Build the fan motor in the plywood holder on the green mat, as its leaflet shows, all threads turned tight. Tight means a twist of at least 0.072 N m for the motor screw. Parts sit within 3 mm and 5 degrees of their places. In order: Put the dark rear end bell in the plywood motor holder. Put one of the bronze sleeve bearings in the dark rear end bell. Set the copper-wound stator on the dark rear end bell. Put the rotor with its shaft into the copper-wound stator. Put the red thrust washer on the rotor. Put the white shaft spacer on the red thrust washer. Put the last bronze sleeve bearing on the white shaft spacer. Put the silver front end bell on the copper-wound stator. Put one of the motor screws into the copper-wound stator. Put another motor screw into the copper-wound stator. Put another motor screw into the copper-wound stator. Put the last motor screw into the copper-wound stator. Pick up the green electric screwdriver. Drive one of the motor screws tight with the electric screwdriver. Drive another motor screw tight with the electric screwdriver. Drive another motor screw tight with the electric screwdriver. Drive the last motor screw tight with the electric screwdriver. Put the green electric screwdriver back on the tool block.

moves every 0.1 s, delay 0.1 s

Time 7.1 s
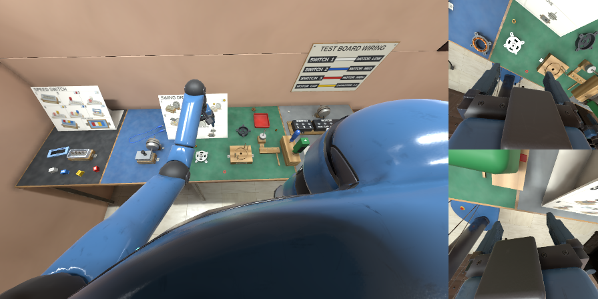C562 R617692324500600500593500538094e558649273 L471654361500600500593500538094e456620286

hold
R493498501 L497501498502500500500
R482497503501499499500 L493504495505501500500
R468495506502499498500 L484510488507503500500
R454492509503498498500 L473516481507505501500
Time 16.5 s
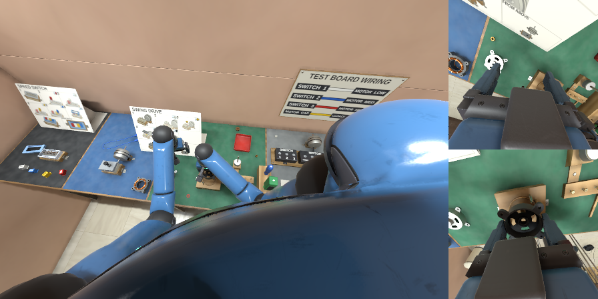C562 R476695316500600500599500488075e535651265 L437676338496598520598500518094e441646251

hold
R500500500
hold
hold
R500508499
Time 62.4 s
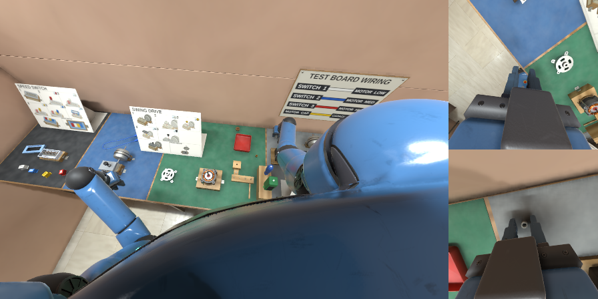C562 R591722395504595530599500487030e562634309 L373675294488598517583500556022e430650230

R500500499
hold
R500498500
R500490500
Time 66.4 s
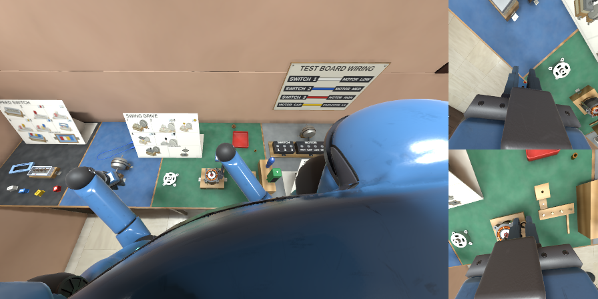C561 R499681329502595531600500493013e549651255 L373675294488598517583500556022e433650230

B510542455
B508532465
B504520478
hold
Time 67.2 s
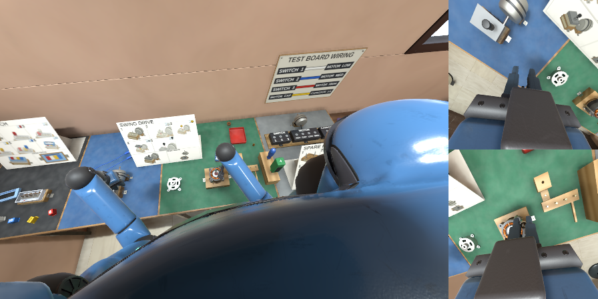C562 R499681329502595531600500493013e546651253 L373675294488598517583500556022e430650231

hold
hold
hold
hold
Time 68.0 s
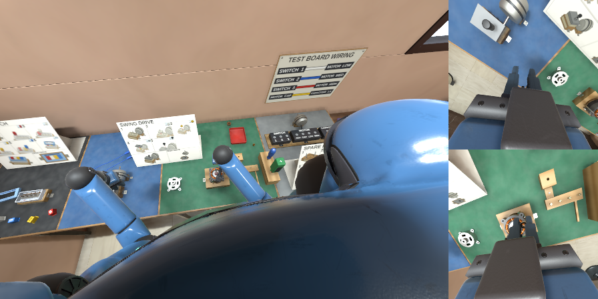C562 R495681325500595531600500500013e547651253 L373675294488598517583500556022e430650230

R477499482500490501500
R486500488500494501500
R494500495500497501500
R499500499
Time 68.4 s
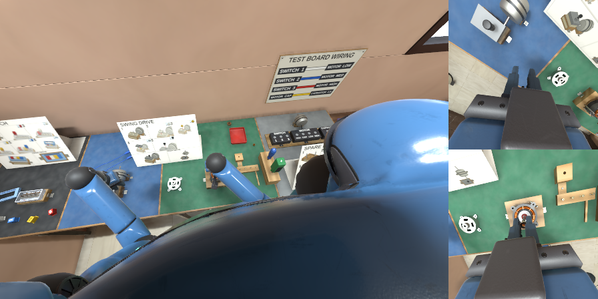C562 R487681318496595532599500513013e549651253 L373676294488598517583500556022e431650231

hold
hold
hold
hold
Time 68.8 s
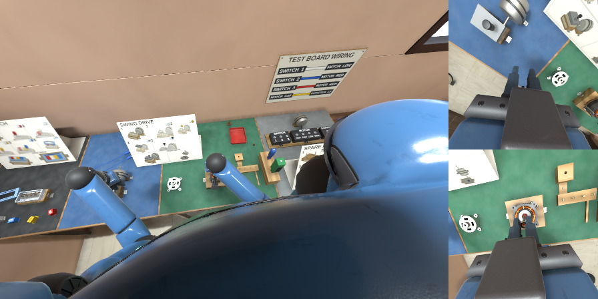C562 R486681318495595532599501513013e549651253 L373675294488598517583500556022e430650230

hold
hold
R500502501
R500506502500499499500
R500510502
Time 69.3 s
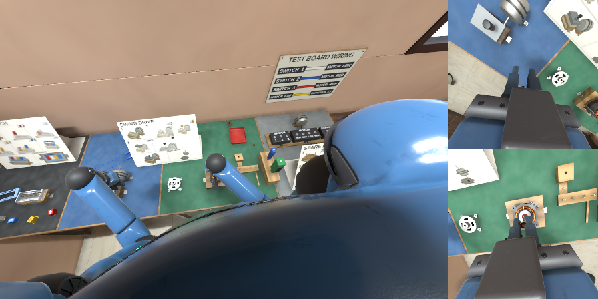C562 R486682318495595532599501513013e549651253 L373675294488598517583500556022e430650230

R500513501501500500500
R500522500
R500530499
R501531499
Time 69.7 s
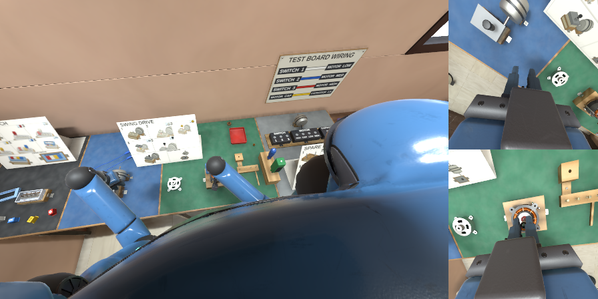C562 R486690319496594533599500514013e551651252 L373675294488598517583500556022e431650231

R501527500
R500519500
R500511500
R500505500
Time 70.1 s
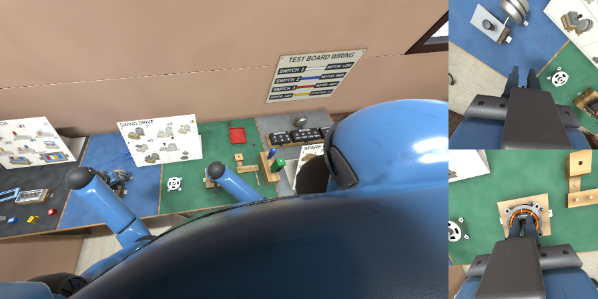C562 R486700319495594533599500514013e552651251 L373675294488598517583500556022e430650230

hold
hold
R501501500499500500510
R500501500499500500506
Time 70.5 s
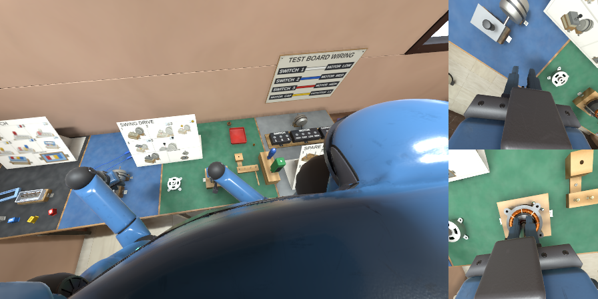C562 R486701319495594533599500514013e552651251 L373675294488598517583500556022e430650231

hold
hold
hold
hold
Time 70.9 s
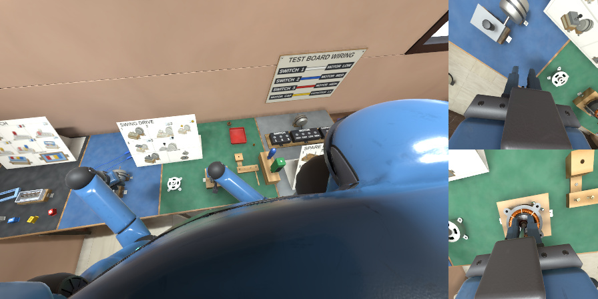C562 R486701319495595532599500514019e552651251 L373675294488598517583500556022e430650231

R500495500
R500486500
R500482504
R499484511
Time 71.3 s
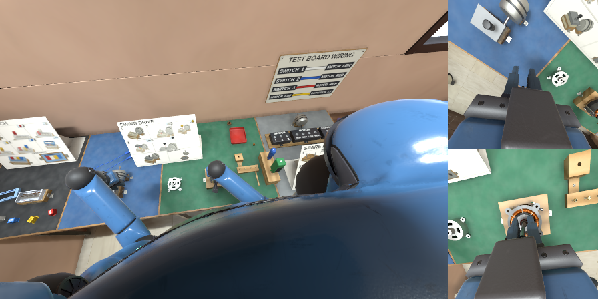C562 R486698319495595532599500514019e552651251 L373675294488598517583500556022e430650231

R498487517
R498490522
R503494522
R512499520499502500500
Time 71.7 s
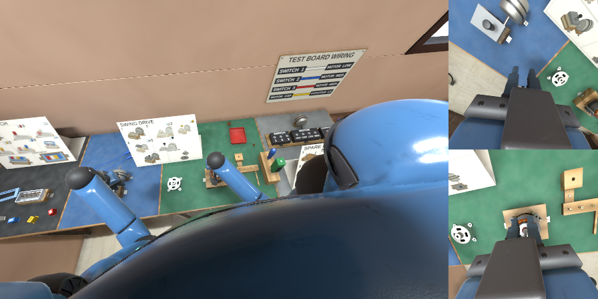C562 R486693327495595532599500514019e547651254 L373675294488598517583500556022e430650231

R523504521499503500500
R535508525498504500500
R541510529497505500500
R543510531497505500500
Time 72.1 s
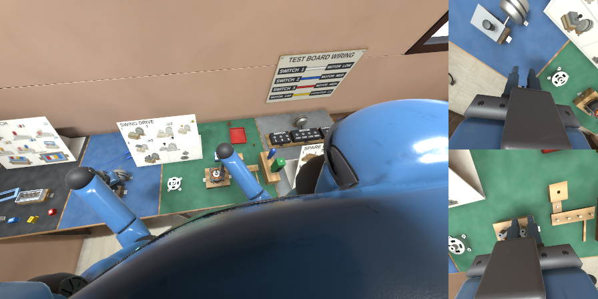C562 R498695338496596529600501509019e545652255 L373675294488598517583500556022e430650231

R543510531497505499500
R542510532498505499500
R542510532498506499500
R543510531497506499500
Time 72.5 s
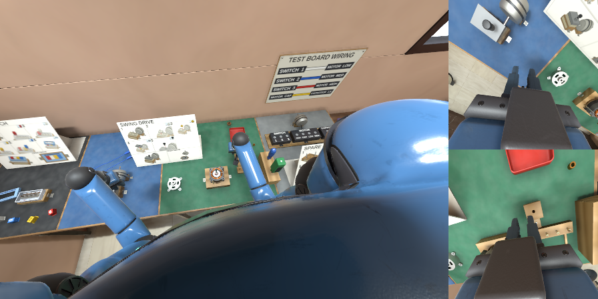C562 R517700351498597525600501501019e542652259 L373675294488598517583500556022e431650230

R543510531497505499500
R543510532498505499500
R542510531498505499500
R539509529498505499500
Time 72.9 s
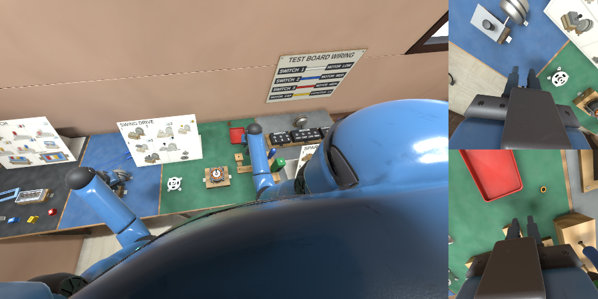C562 R536704365501598520600501493019e541651271 L373675294488598517583500556022e430650231

R532507523498504499500
R521504516499503499500
R511502509
R505501503
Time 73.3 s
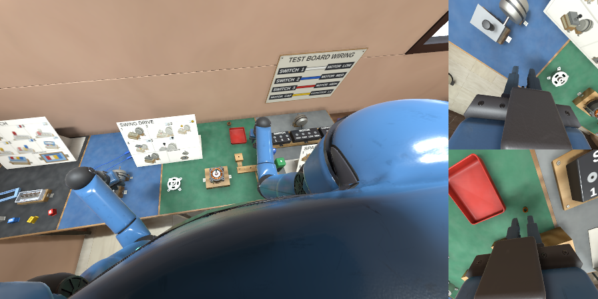C562 R548707374502598518599500488019e543649283 L373675294488598517583500556022e430650230

R501499500500500500500
hold
hold
hold
R500510501500500500511
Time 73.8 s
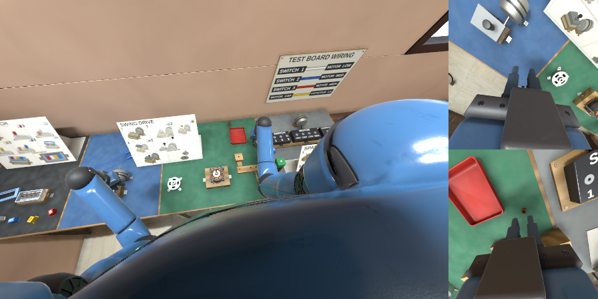C562 R549707374502598518599500488019e543648284 L373675294488598517583500556022e430650231

R501521502
R502527503
R502528503
R501524503
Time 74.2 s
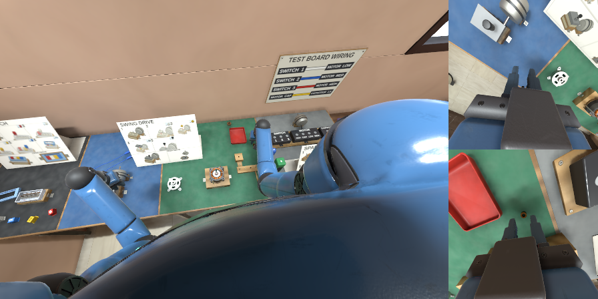C562 R549715375502598517599500488030e543648285 L373675294488598517583500556022e430650231

R501516503
R500508501
hold
hold
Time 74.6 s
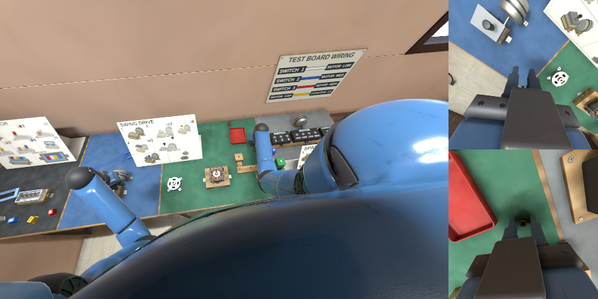C562 R549723376502598517599500488030e543647288 L373675294488598517583500556022e430650230

hold
hold
hold
R501500500499500500470
hold
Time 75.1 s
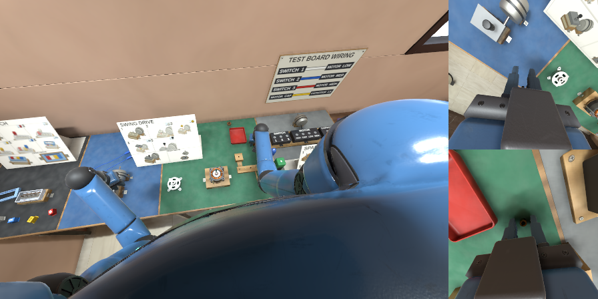C562 R549723376502598518599500488030e543647288 L373675294488598517583500556022e430650230

R500499500
hold
hold
hold
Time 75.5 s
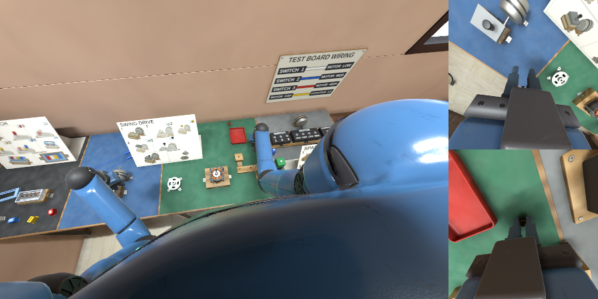C562 R550723376502599517599500488014e543647288 L373675294488598517583500556022e430650230

R500494500
R500485500
R498477498
R495473495
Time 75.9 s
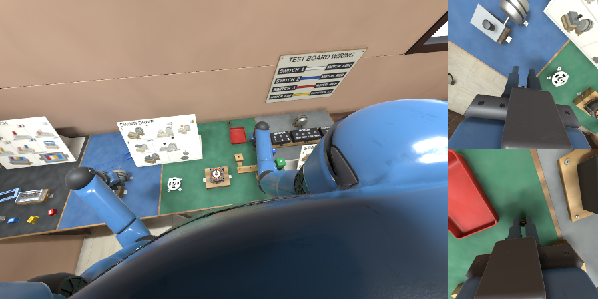C562 R549719376502599517599500488014e543647287 L373675294488598517583500556022e430650230

R490474490500499500500
R482478483500497500500
R475480477500497500500
R469480471500496500500
